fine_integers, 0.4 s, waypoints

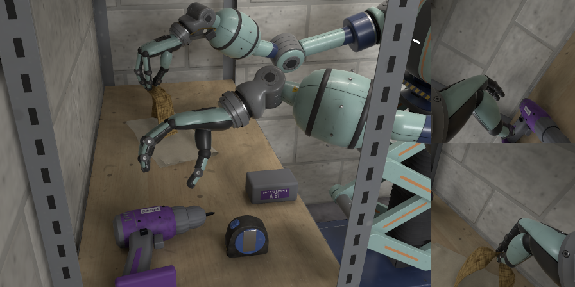R 795 -55 139, 26 13 -96, 92 26 29, 0, tips 14 36 125, 22 47 125, 4 49 125, -13 47 122. L 774 371 139, 43 36 -83, -90 17 -39, 66, tips 14 -7 124, 21 -87 125, 4 -87 125, -12 -88 122. Camera 803 1014 534, -15 -87 -47, -99 16 0
79536,-5459,13921,17918,23829,3978,0,1401,3572,12478,2249,4718,12467,437,4928,12530,-1256,4723,12200,77420,37138,13913,-17205,18826,-292,6576,1446,-658,12414,2113,-8719,12530,376,-8749,12498,-1246,-8810,12193

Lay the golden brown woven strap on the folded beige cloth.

78264,-2279,7757,17823,23716,4189,0,1792,6135,11477,1892,3355,11829,479,4241,12145,-1253,4785,12192,77415,37148,13915,-17206,18824,-293,6569,1459,-632,12412,2109,-8740,12530,380,-8770,12500,-1242,-8831,12193
